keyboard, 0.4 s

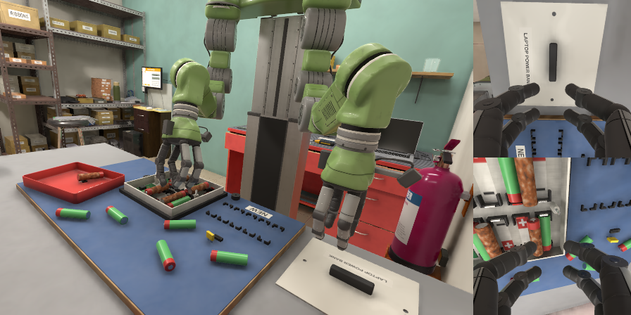R -122 226 526, -3 93 -36, 78 -20 -59, 33, tips 18 -26 147, 18 22 147, -18 22 147, -18 -23 147. L 191 225 366, 0 100 0, -61 0 -79, 31, tips 19 24 147, 18 -24 147, -18 -24 146, -18 24 146. Base. Camera 314, 2 28 96, 100 -9 0

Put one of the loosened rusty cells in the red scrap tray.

R> a2 f3 w4 i4 q1 l4 x16 thumb 0 5 -1 index 0 -6 -1 middle 0 -5 -1 ring 0 5 -1
